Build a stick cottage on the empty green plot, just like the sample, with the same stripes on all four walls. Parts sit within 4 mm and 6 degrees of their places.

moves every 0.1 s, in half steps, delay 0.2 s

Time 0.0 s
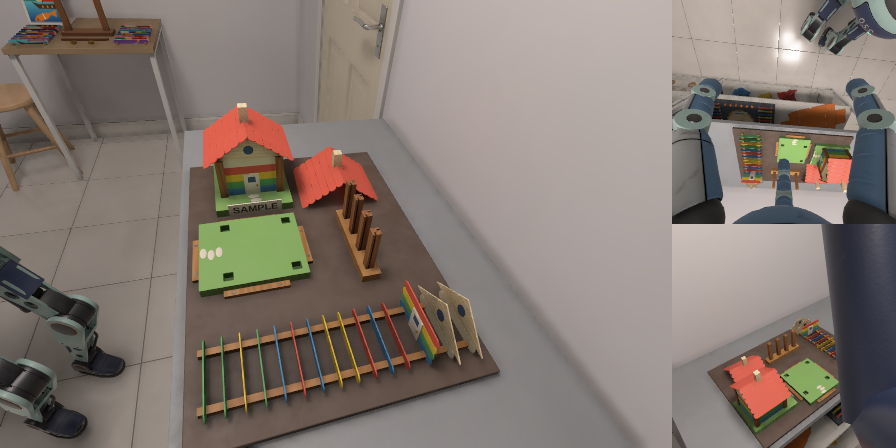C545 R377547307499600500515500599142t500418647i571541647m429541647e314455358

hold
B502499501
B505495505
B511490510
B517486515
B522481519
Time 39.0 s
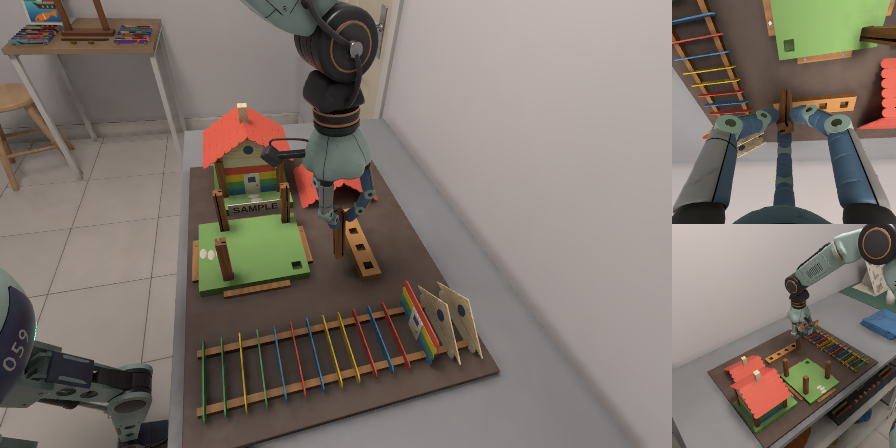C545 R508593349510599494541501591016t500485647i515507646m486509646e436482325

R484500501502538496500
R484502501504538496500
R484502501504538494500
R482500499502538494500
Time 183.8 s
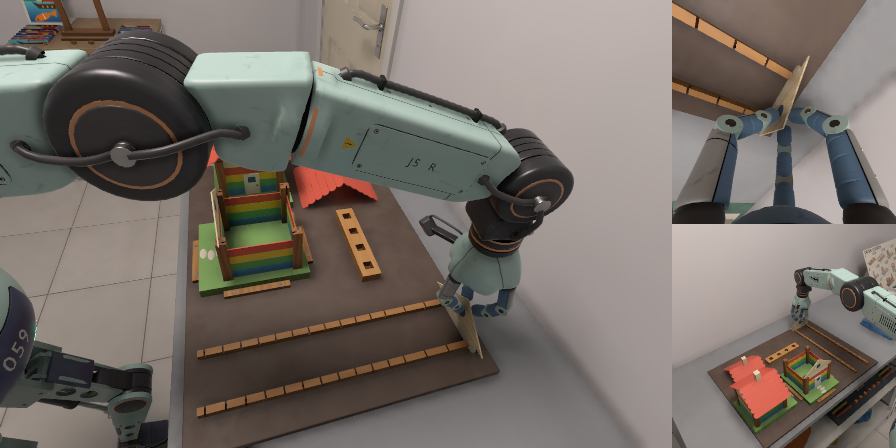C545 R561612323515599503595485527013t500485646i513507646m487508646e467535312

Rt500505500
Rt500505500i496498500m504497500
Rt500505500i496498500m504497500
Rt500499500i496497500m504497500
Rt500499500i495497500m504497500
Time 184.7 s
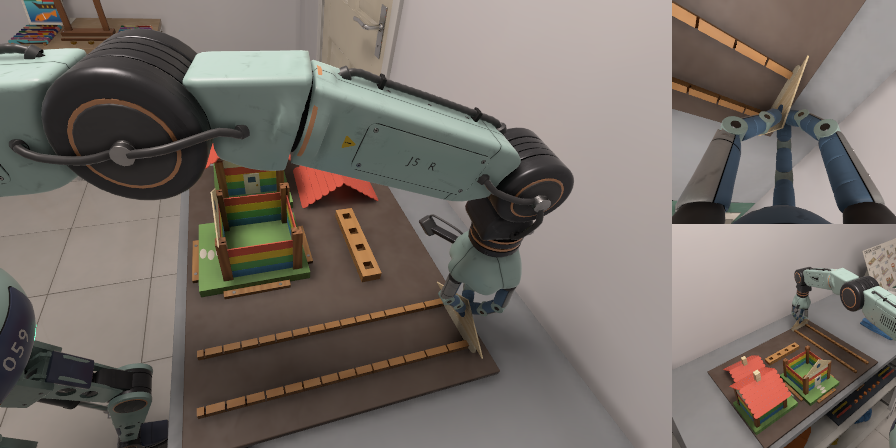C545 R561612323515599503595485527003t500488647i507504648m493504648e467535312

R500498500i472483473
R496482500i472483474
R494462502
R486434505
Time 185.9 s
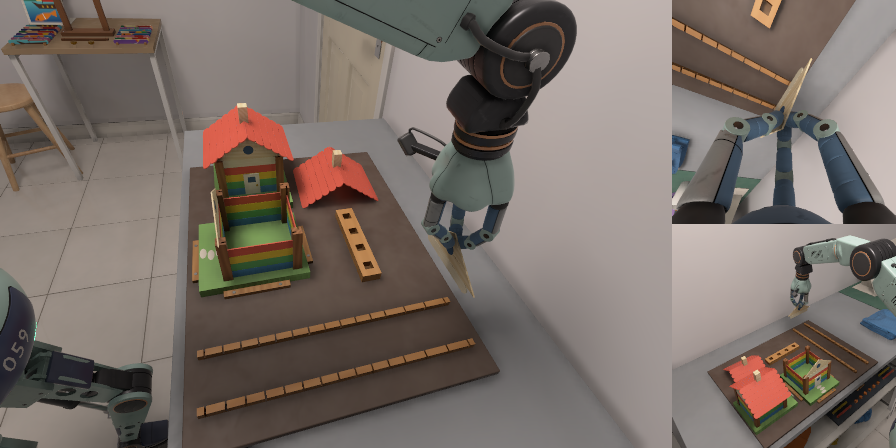C545 R546582331515599503595485527000t500492646i505503646m495503646e453499315

R406500552498500506500
R404502552
R403502554500500506500
R406502552500500506500
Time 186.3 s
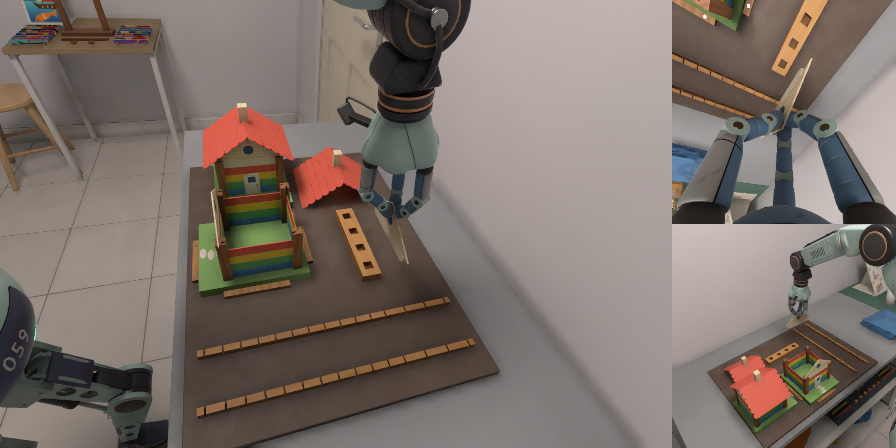C545 R522581344511599502596488527000t500492646i505503646m495503646e437481320

R405502554500500506500
R408502552500500506500
R414504548
R440514533500500504500
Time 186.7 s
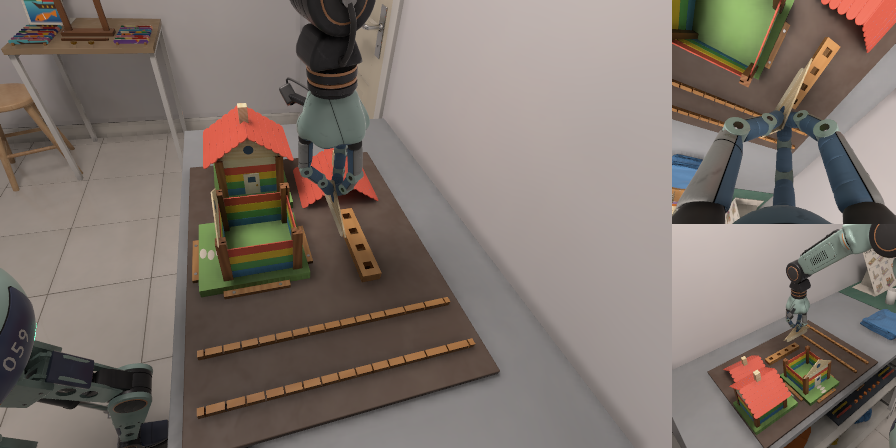C545 R501581355509600502596491527000t500492646i505503646m495503646e427473323

R469526519
R488522507
R498508502500500502500
hold
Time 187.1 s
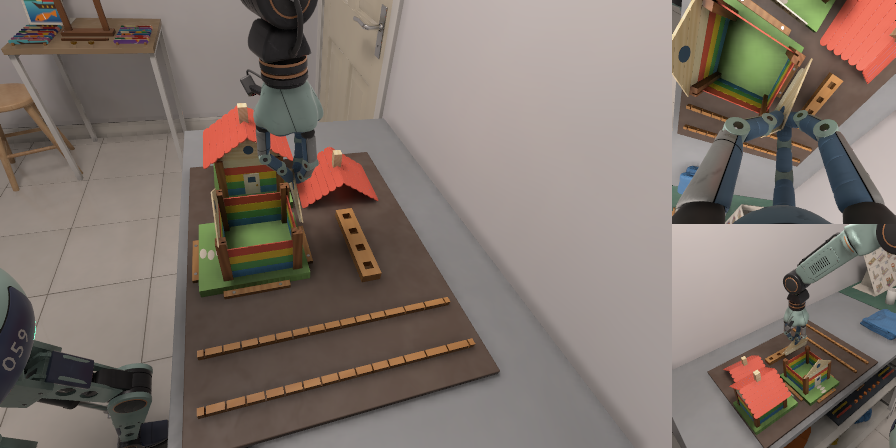C545 R490584361507600501596493527000t500492646i505503646m495503646e424472325

R500500498
Rt500525484
R498502500
R498502500500498500500
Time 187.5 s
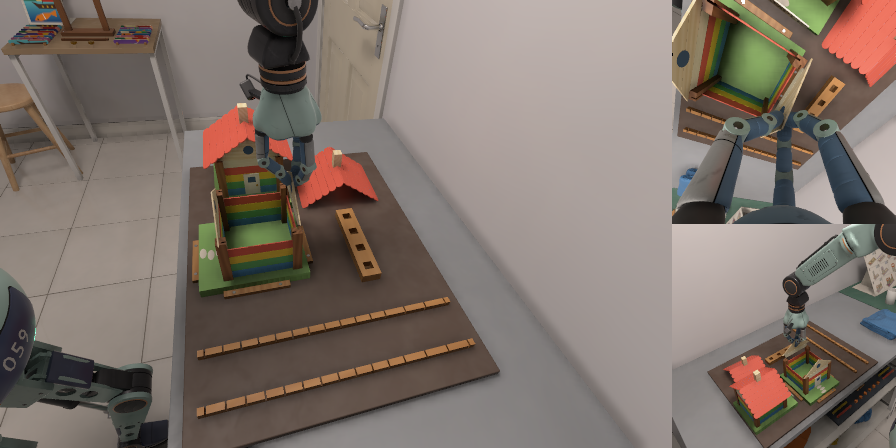C545 R490585361506600501596494527000t500492646i505503646m495503646e424472325

R498502500
R500504500
R500506500
R500506500
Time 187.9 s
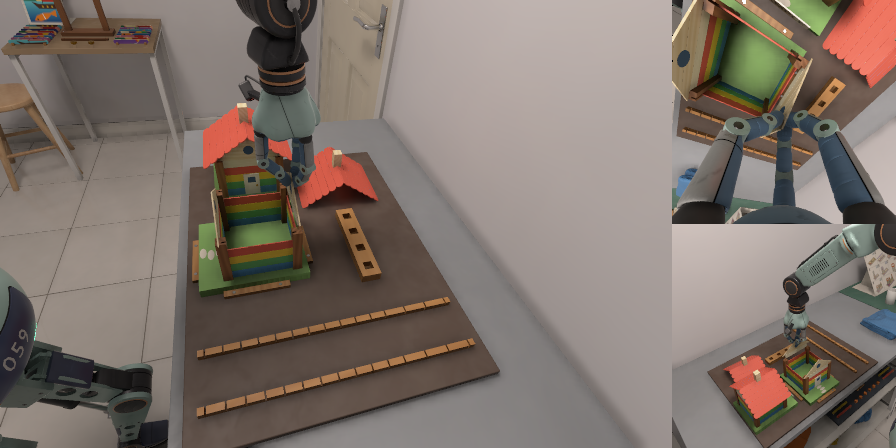C545 R490586361506600501596494528000t500492646i505503646m495504646e424472325

R500508500
R500508500
R500506500
hold
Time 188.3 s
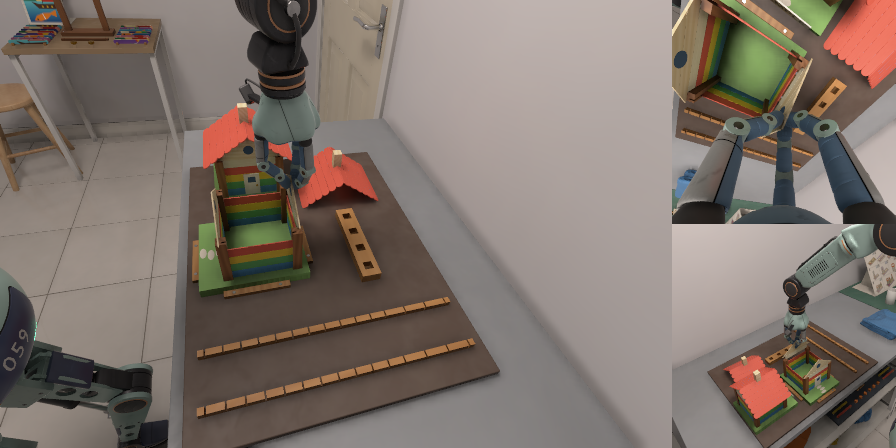C545 R490587361506600501596494528000t500492646i505503646m495504646e425473326

hold
hold
hold
hold
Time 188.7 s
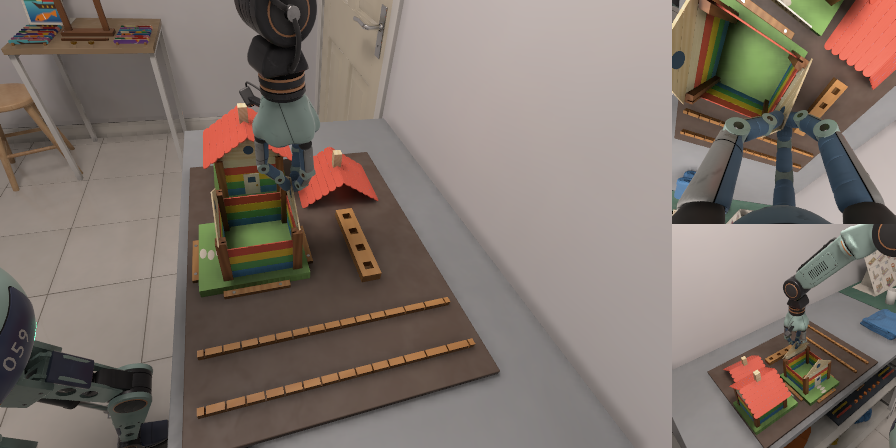C545 R490588361506600501596494528000t500492646i505503646m495504646e425473326

R502512500
R502520500
R502516500
hold
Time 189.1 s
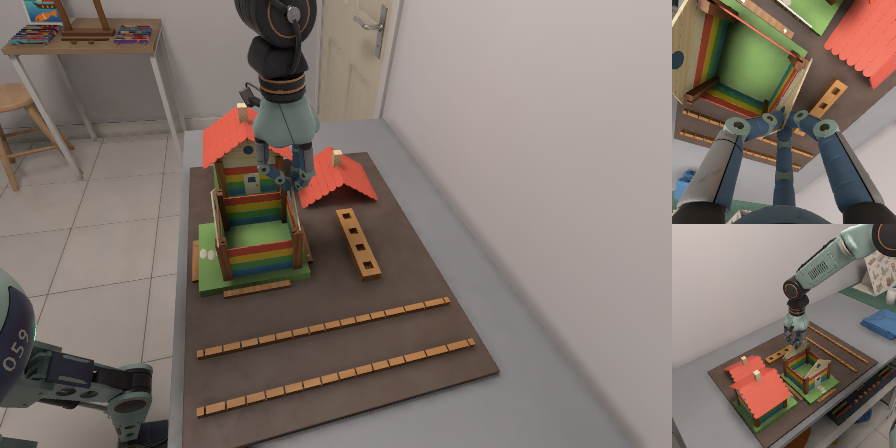C545 R490589361506600501596494528000t500492646i505503646m495504646e426474326

hold
hold
hold
hold
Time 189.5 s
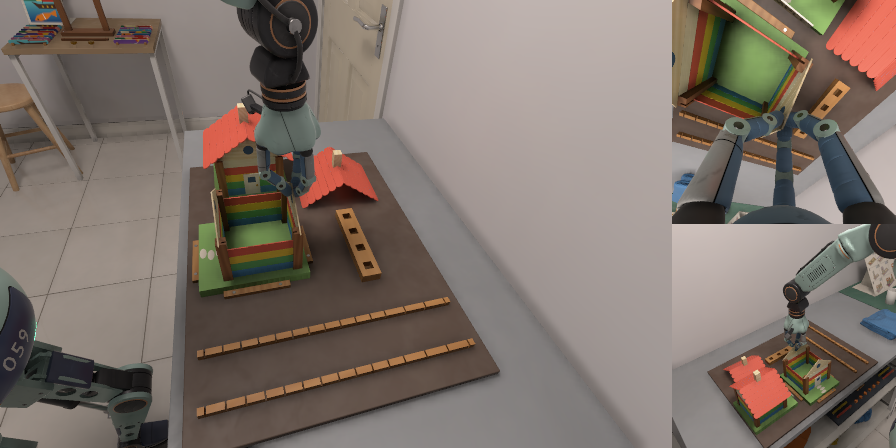C545 R490591361506600501596494528000t500492646i505503646m495504646e426474327

Rt500518489i479487483m521488484
Rt500505497i493496496m507496496
Rt500499500i501501500m499501500
Rt500497500i503501500m497501500
Rt500495500i505503500m495502500
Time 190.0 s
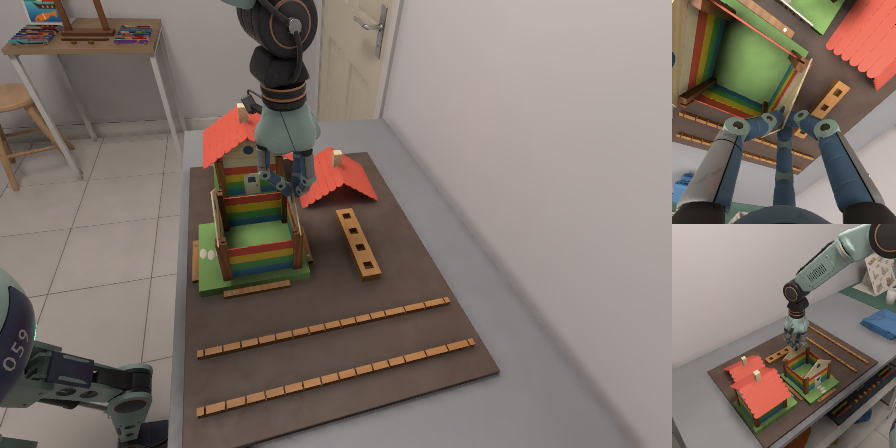C545 R490591361506600501596494528000t500491646i506504646m494504646e426474327

Rt500494500i506502500m495502500
Ri505502500
Rt500499500
Rt500501500m498501500
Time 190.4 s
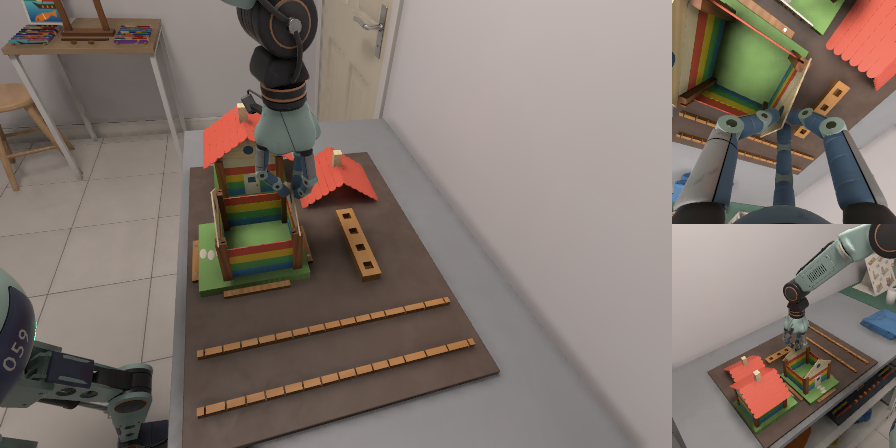C545 R490591361506600501596494528011t500485647i511507646m489506646e426474327

hold
hold
R500474500t500493500i507504500m493504500
R502448506500498500500t500488500i511506500m489506500
R511444531500488502500
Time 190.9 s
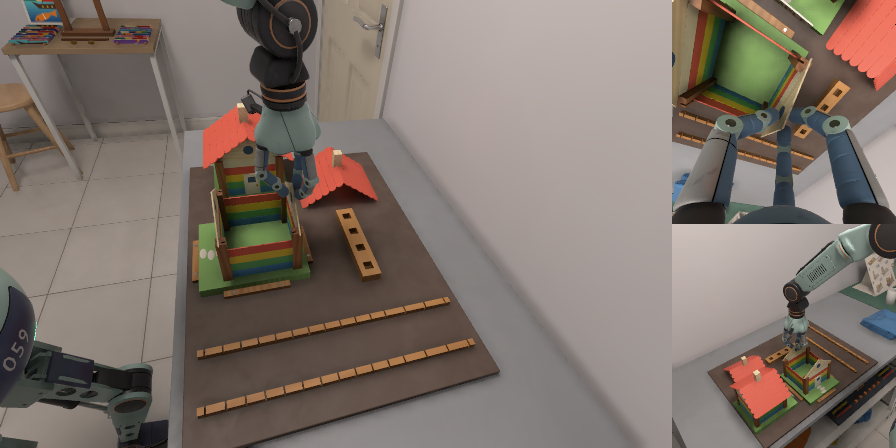C545 R490590361506600501596494528014t500485647i513508646m487508646e425474326

R523454561498474502500
R536478590496462502500
R543496606496456504500
R547504614498454504500
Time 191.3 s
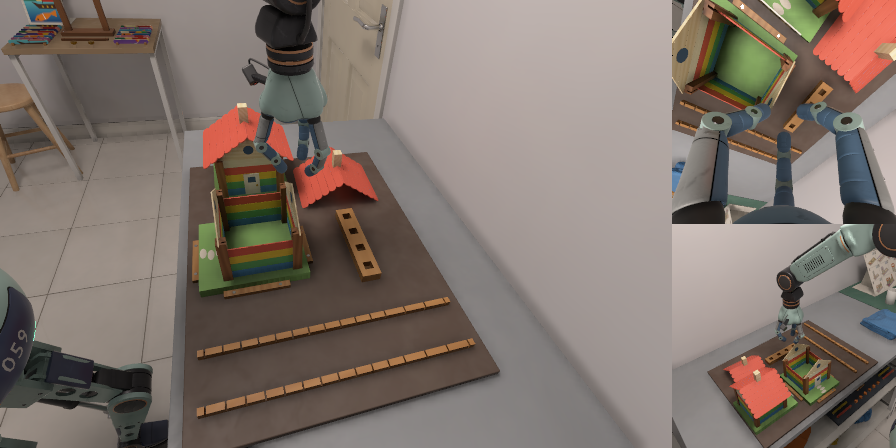C545 R493580368506600501593494537036t500473647i523513646m477513646e425474328

R545506614500452504500
R543508612500452504500
R543516608500454502500
R534544586500464500500
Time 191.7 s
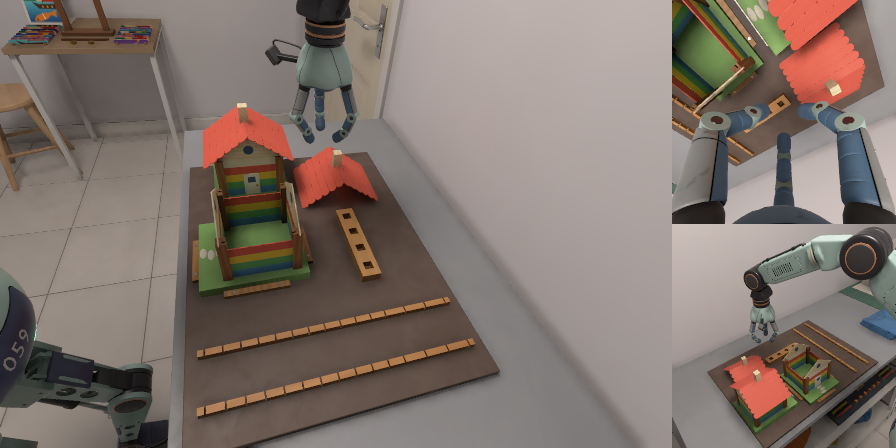C545 R502580392502600500575499566038t500473647i524513646m476514646e435489342

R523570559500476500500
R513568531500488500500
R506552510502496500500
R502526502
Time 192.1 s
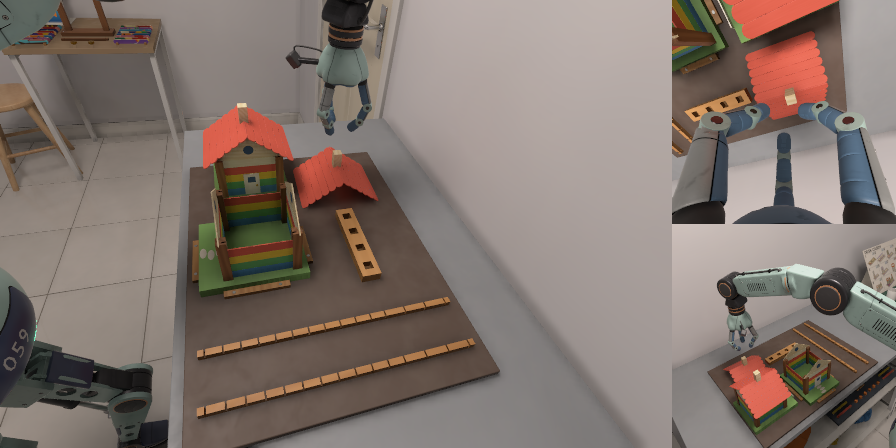C545 R509588411500600499554501584038t500473647i524514646m476514646e443514356

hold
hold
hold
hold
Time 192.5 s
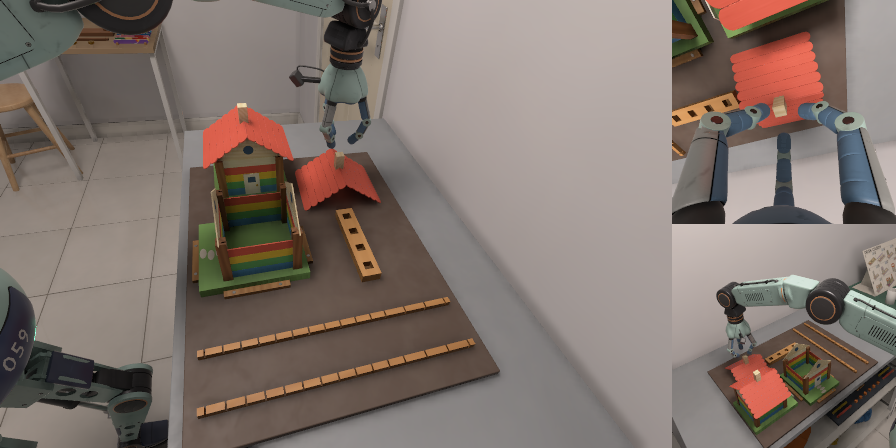C545 R510595412500600500552500585038t500473647i524514646m476514646e444519357

R502500498
R509502486
R515502477
R517500475
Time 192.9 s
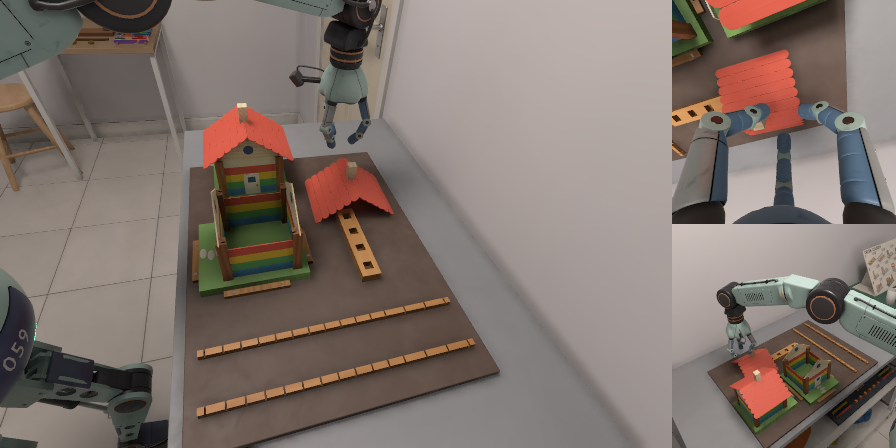C545 R510595412500600500553500585038t500473647i524514646m476514646e444519357

R515500479
R509500488
hold
hold
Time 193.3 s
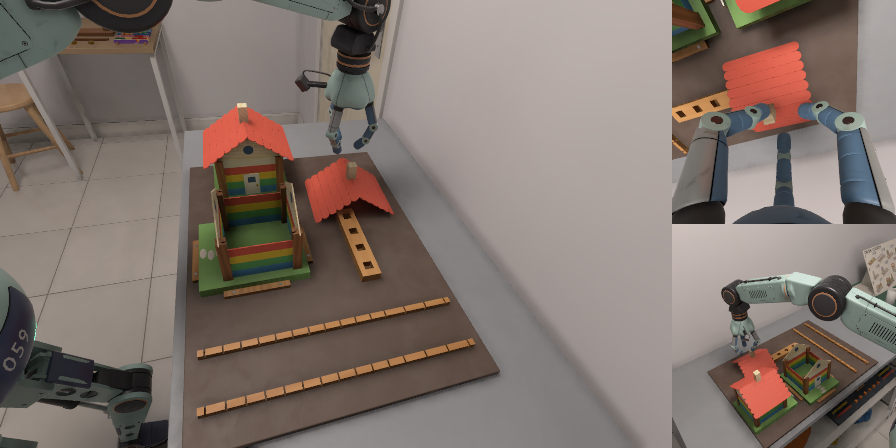C545 R513595407500600500553500585038t500473647i524514646m476514646e446518354

R509500488
R519500475
R521500473
R515500479
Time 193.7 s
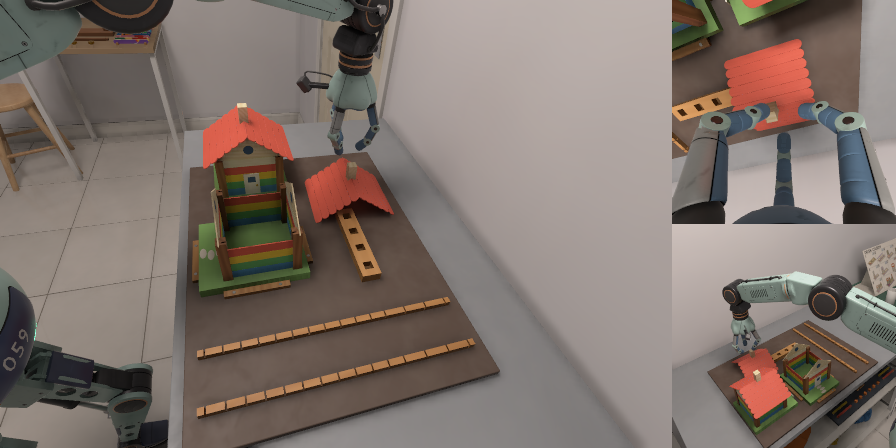C545 R514595406500600500553500585038t500473647i524514647m476514646e446518353

R509500486
hold
hold
hold
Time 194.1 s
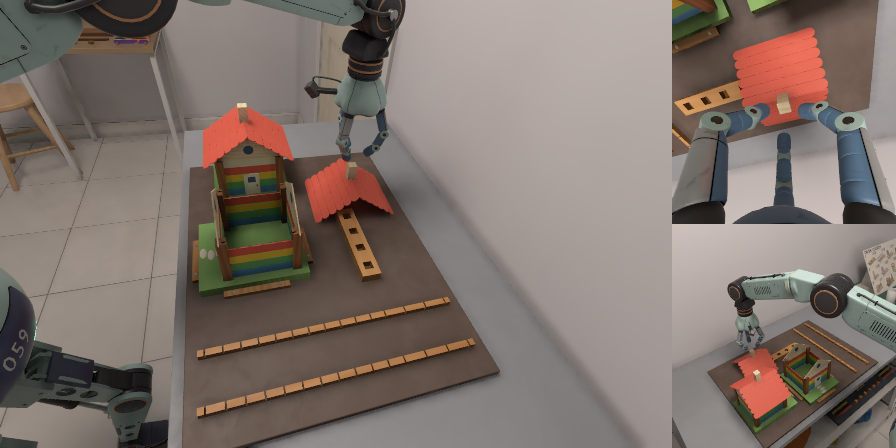C545 R518595401500600500553500585038t500473647i524514647m476514646e448518351

R500516502498500498500
R500532502
R500540502500500500500
R500536502
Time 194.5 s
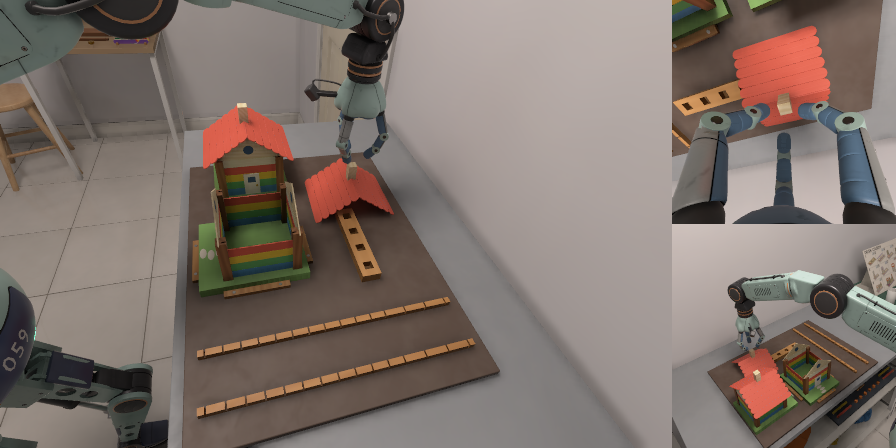C545 R518598401501600499553500585038t500473647i524514646m476514646e448518351

R500532500
R500528500
R500516500
hold
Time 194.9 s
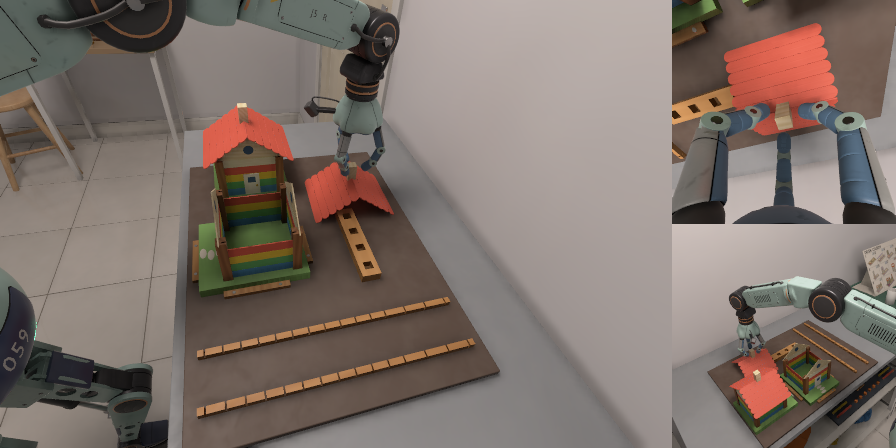C545 R518605401500600499553501585038t500473647i524514646m476514646e449522352

hold
R500500500
Rt500505500i496498500m504498500
hold
Rt500505500i496498500
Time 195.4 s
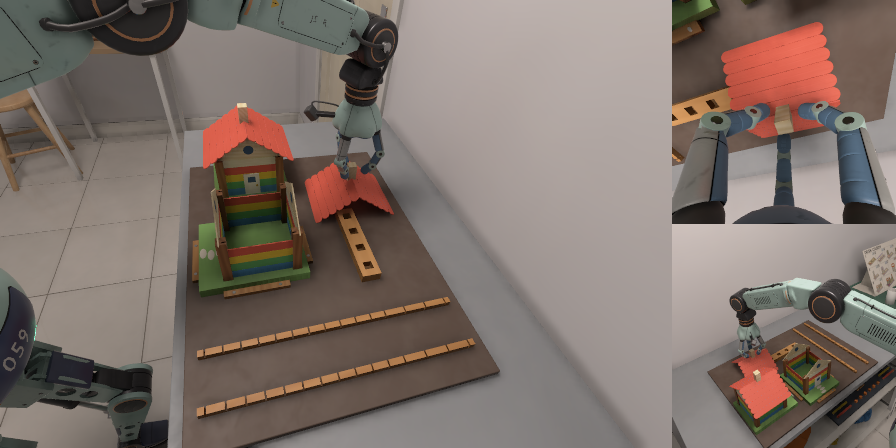C545 R518607401500600499553500585038t500473647i524514647m476514646e449522352

Rt500505500i496498500m504498500
Rt500505500i496498500m504498500
Rt500505500i496497500m504498500
Rt500505500i496497500m504498500
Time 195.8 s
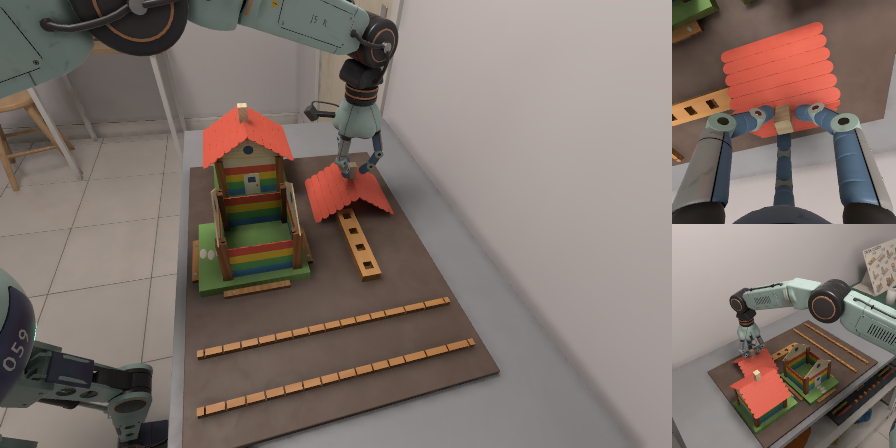C545 R518607401500600499553500585026t500480647i519511647m481511646e449523352

Rt500505500i496497500m504498500
Rt500500499i499500500m504497500
Rt500504498i496498498m503498498
R500498500t500505497i494496496m505497497
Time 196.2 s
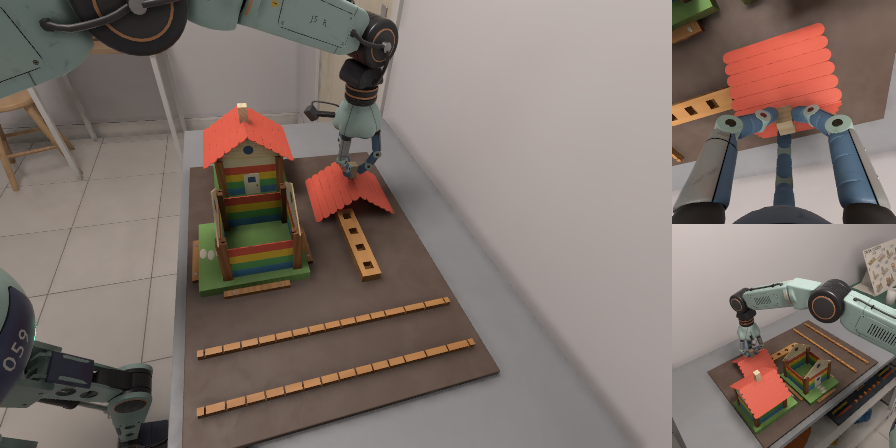C545 R518606401500600499553500585019t500483647i516509647m485509647e449522352

R500480498t500505498i495497497m503498497
R502456494i496498498m503498498
R505430484
R507410476
R507400470500504500500
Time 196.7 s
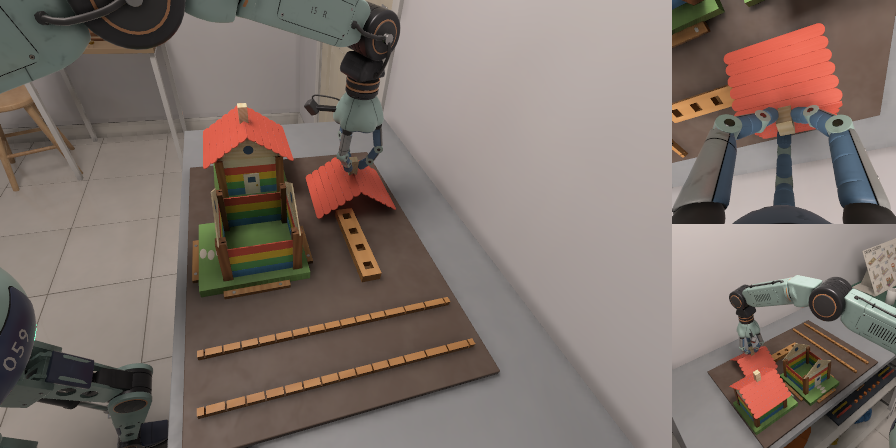C545 R518602401501600499553500585018t500484647i515509646m484509646e449520351

R506406466500510500500
R500426466500520500500i497496498m504497498
R495448468500530502500i496496498
R495468472500536502500
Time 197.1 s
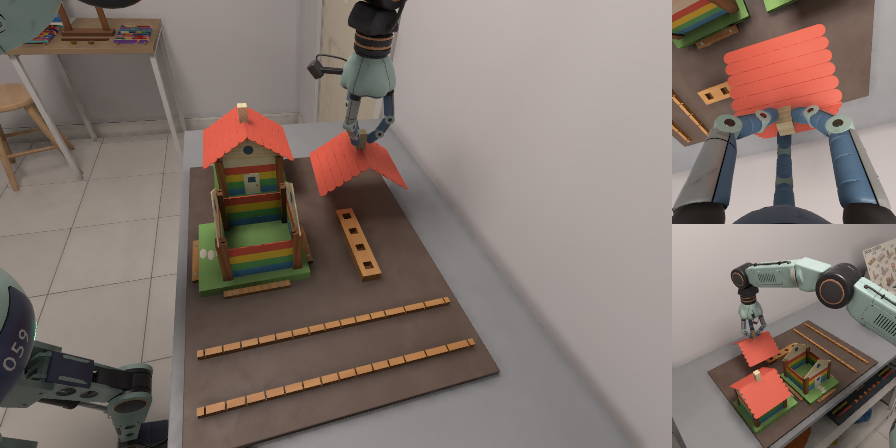C545 R519582395501600500556500583018t500484647i515509646m484509646e447510347

R495478474500536500500
R493484474498536500500
R491488476498536500500
R493492478500536502500t500505498m505497498
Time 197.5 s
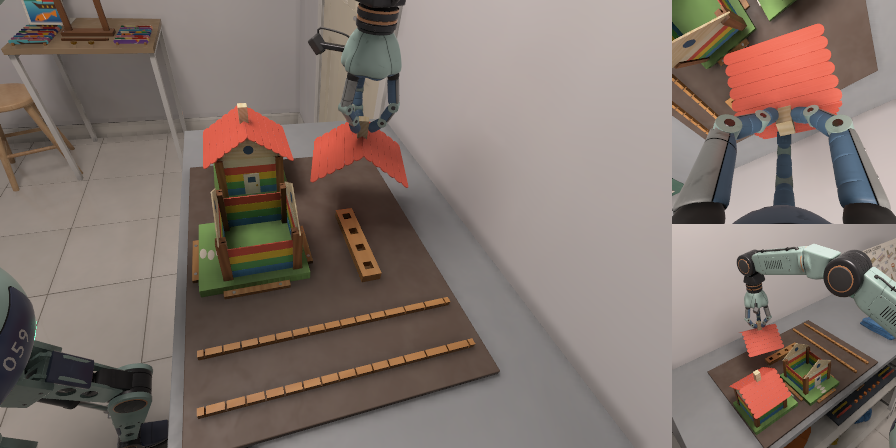C545 R518573387501600500577500564018t500484647i515509646m484509646e444500341

R493494478500536502500
R493496478500536500500
R491498478500538500500
R491498480500536500500
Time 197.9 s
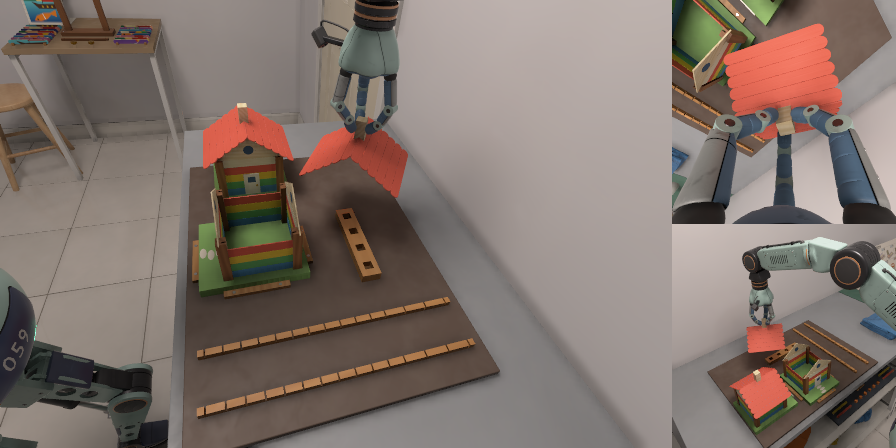C545 R517571383500600499590501544018t500484647i515509646m485509646e443496339

R491498480500536500500
R491498480500538500500
R489500477500538500500
R489500477500536500500
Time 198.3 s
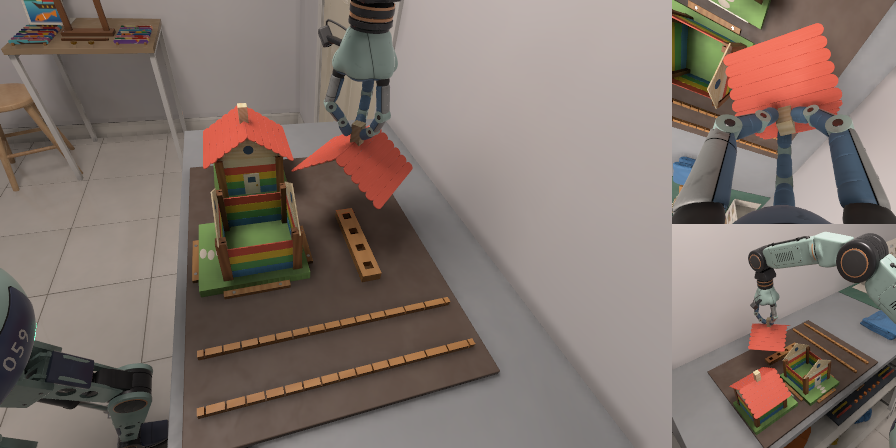C545 R515571378500600499599500513018t500484646i515509646m485510646e440491335

R487500477500536500500
R483498477500536500500
R479500477500536500500
R475500475500536500500m504496498
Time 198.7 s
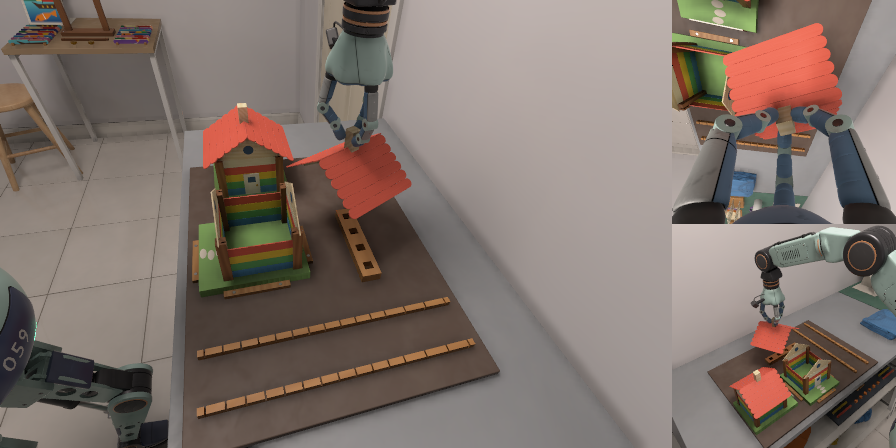C545 R512571373500600499599500489018t500484647i515509646m485510646e438487333

R467500472500534502500
R449500470500532502500
R431500467500526500500
R413502468500514500500
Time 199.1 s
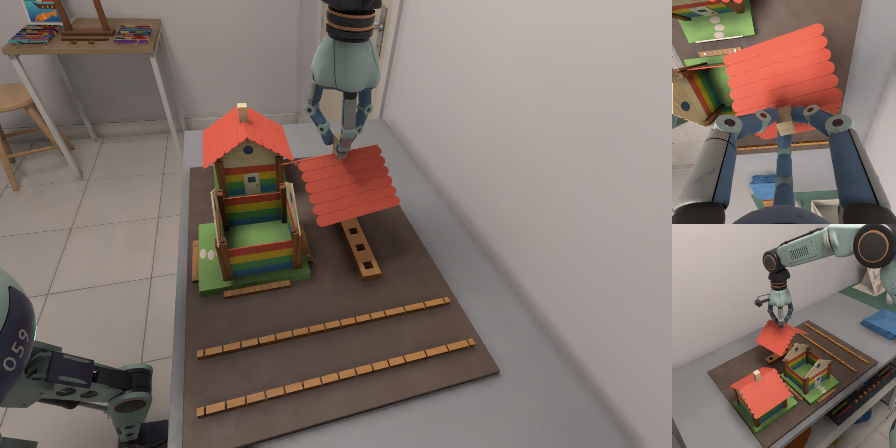C545 R507571368500600499593500462018t500484647i515509646m485509646e434481329

R401502469
R401502471
R407506476
R439520483
